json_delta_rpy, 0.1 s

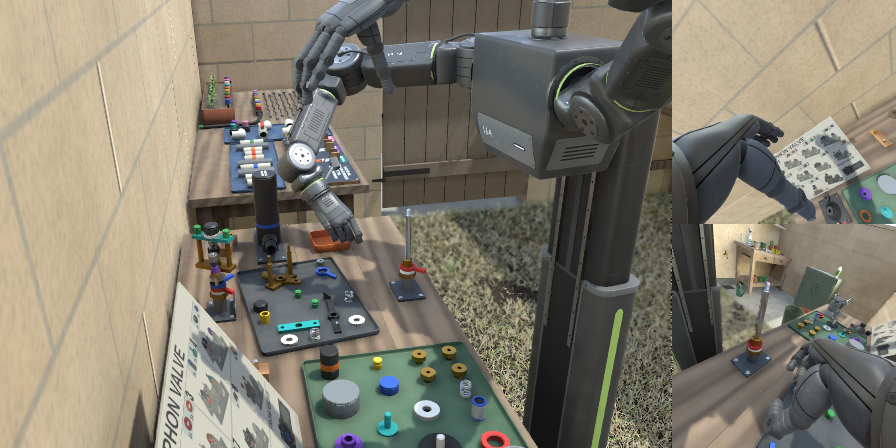R 387 -141 959, -37 -7 -93, -20 98 1, 26, tips 13 13 91, 13 66 91, 5 37 63, -8 33 56, -18 33 50. L 542 340 1383, 0 0 -100, -100 0 0, 81, tips 13 10 103, 18 -89 104, 3 -90 105, -11 -90 102, -24 -88 86. Base. Camera 745 993 1522, -25 -88 -40, -96 28 -3

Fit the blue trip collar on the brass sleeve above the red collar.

{"right": {"position": {"x": 7.1, "y": -8.9, "z": -5.8}, "rotation": {"roll": -0.4, "pitch": 0.2, "yaw": -6.3}}, "left": {"position": {"x": -0.1, "y": -0.3, "z": 0.1}}}
